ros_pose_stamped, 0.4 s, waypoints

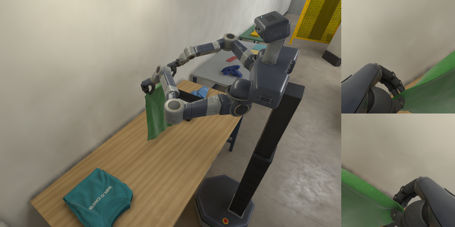R 633 -43 1308, 7 8 -99, 100 0 7, 0, tips 16 41 123, 24 57 125, 6 55 124, -10 43 56, -22 42 51. L 641 196 1297, 8 0 -100, -100 -2 -8, 4, tips 14 -40 122, 23 -60 125, 6 -57 125, -10 -43 56, -22 -42 51. Base. Camera -59 973 1987, 43 -63 -64, -83 -56 0
right_pose: {position: {x: 0.6332, y: -0.0428, z: 1.3084}, orientation: {x: -0.705, y: -0.707, z: -0.053, w: 0.003}}
right_gripper: {position: 0.0001}
right_thumb: {thumb_x: 0.0161, thumb_y: 0.0408, thumb_z: 0.1229}
right_index: {index_x: 0.0238, index_y: 0.0570, index_z: 0.1249}
right_middle: {middle_x: 0.0061, middle_y: 0.0550, middle_z: 0.1241}
right_ring: {ring_x: -0.0101, ring_y: 0.0426, ring_z: 0.0559}
right_little: {little_x: -0.0219, little_y: 0.0419, little_z: 0.0508}
left_pose: {position: {x: 0.6409, y: 0.1963, z: 1.2967}, orientation: {x: -0.713, y: 0.700, z: -0.028, w: 0.028}}
left_gripper: {position: 0.0036}
left_thumb: {thumb_x: 0.0139, thumb_y: -0.0400, thumb_z: 0.1222}
left_index: {index_x: 0.0233, index_y: -0.0599, index_z: 0.1249}
left_middle: {middle_x: 0.0060, middle_y: -0.0575, middle_z: 0.1248}
left_ring: {ring_x: -0.0100, ring_y: -0.0425, ring_z: 0.0559}
left_little: {little_x: -0.0217, little_y: -0.0416, little_z: 0.0511}
base: {forward: 0.0000, left: 0.0000, turn_left: 0.000}

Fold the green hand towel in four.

right_pose: {position: {x: 0.6617, y: -0.0428, z: 1.3214}, orientation: {x: -0.705, y: -0.708, z: -0.034, w: -0.031}}
right_gripper: {position: 0.0005}
right_thumb: {thumb_x: 0.0168, thumb_y: 0.0532, thumb_z: 0.1182}
right_index: {index_x: 0.0223, index_y: 0.0494, index_z: 0.1220}
right_middle: {middle_x: 0.0056, middle_y: 0.0496, middle_z: 0.1216}
right_ring: {ring_x: -0.0103, ring_y: 0.0428, ring_z: 0.0556}
right_little: {little_x: -0.0212, little_y: 0.0412, little_z: 0.0512}
left_pose: {position: {x: 0.6620, y: 0.1990, z: 1.2968}, orientation: {x: -0.708, y: 0.705, z: -0.032, w: 0.030}}
left_gripper: {position: 0.0000}
left_thumb: {thumb_x: 0.0169, thumb_y: -0.0512, thumb_z: 0.1181}
left_index: {index_x: 0.0219, index_y: -0.0524, index_z: 0.1223}
left_middle: {middle_x: 0.0056, middle_y: -0.0505, middle_z: 0.1215}
left_ring: {ring_x: -0.0102, ring_y: -0.0425, ring_z: 0.0559}
left_little: {little_x: -0.0210, little_y: -0.0408, little_z: 0.0519}
base: {forward: 0.0000, left: -0.0002, turn_left: 0.000}
